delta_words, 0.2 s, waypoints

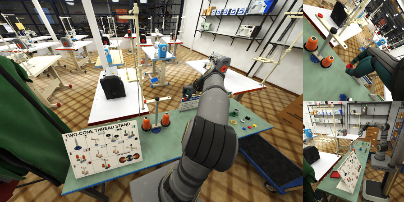R 207 381 481, 0 100 1, -37 -1 93, 7, tips 15 25 104, 13 51 105, 6 37 53. Base. Camera 775, 0 64 77, 100 0 0

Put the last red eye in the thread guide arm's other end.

R left 52 down 12 away 46 tipaway 0 close 7t501511497i502489496m500500500 B500500500
